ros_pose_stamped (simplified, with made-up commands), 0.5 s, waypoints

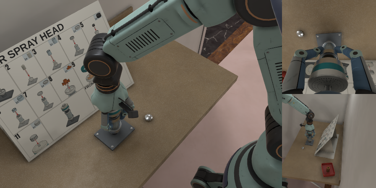R 396 107 86, 1 -2 -100, 73 68 -1, 33, tips 0 -24 146, 22 12 146, -21 12 146. Base. Camera 105 475 790, 29 -54 -79, -88 -48 0
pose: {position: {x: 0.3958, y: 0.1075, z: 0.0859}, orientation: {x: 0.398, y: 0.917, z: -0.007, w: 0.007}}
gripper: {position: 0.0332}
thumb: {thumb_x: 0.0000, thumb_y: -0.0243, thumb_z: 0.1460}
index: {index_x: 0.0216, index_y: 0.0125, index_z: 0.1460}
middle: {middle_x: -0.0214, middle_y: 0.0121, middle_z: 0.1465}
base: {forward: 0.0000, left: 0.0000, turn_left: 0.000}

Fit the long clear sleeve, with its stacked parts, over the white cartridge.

pose: {position: {x: 0.3959, y: 0.1075, z: 0.0816}, orientation: {x: 0.399, y: 0.917, z: -0.006, w: 0.008}}
gripper: {position: 0.0406}
thumb: {thumb_x: 0.0000, thumb_y: -0.0290, thumb_z: 0.1465}
index: {index_x: 0.0252, index_y: 0.0149, index_z: 0.1462}
middle: {middle_x: -0.0252, middle_y: 0.0147, middle_z: 0.1469}
base: {forward: 0.0001, left: 0.0000, turn_left: 0.000}
